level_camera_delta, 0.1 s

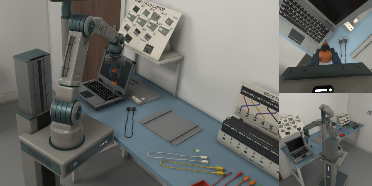R -80 809 1658, 0 100 4, 100 0 -10, 31. Base. Camera 1013, 4 48 87, 100 -8 0

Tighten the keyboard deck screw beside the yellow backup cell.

R503494500500454500490 B500500500
